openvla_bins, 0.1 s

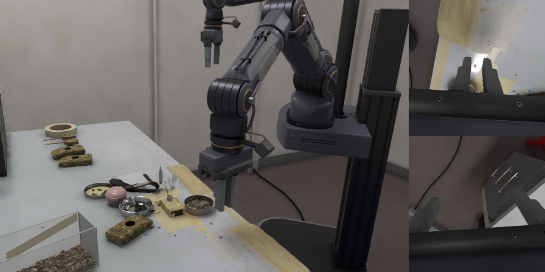R 30 -279 1348, -3 95 31, -29 29 -91, 110. L 41 139 741, -3 95 31, -74 19 -65, 16. Camera 426, 3 -95 -31

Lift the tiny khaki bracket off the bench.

128 128 128 128 128 128 255 127 133 127 128 128 128 37
